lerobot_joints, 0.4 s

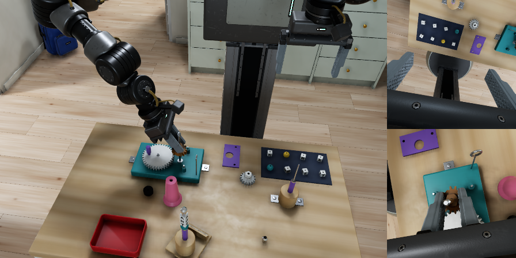R joints 96 49 -118 116 -40 6 -114, 462 -207 872, 2 50 -87, 100 -2 1, 21. L joints 151 3 -137 110 -31 46 -164, 450 84 1140, 0 0 -100, 0 -100 0, 110. Torso joints 713. Base. Camera 1091 -86 1554, -71 -9 -70, -12 99 0
{"right_j1.pos": 96.5, "right_j2.pos": 49.3, "right_j3.pos": -118.2, "right_j4.pos": 115.9, "right_j5.pos": -39.8, "right_j6.pos": 6.3, "right_j7.pos": -114.5, "right_grip.pos": 19, "left_j1.pos": 151.4, "left_j2.pos": 2.9, "left_j3.pos": -136.7, "left_j4.pos": 110.2, "left_j5.pos": -30.8, "left_j6.pos": 45.5, "left_j7.pos": -164.2, "left_grip.pos": 100, "t1.pos": 713.1, "forward.pos": 0.0, "left.pos": 0.0, "turn_left.pos": 0.0}

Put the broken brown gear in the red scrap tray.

{"right_j1.pos": 106.4, "right_j2.pos": 50.6, "right_j3.pos": -115.6, "right_j4.pos": 119.8, "right_j5.pos": -45.4, "right_j6.pos": 12.7, "right_j7.pos": -107.5, "right_grip.pos": 10, "left_j1.pos": 151.4, "left_j2.pos": 2.9, "left_j3.pos": -136.7, "left_j4.pos": 110.3, "left_j5.pos": -30.8, "left_j6.pos": 45.5, "left_j7.pos": -164.2, "left_grip.pos": 100, "t1.pos": 713.3, "forward.pos": 0.0, "left.pos": 0.0, "turn_left.pos": 0.0}
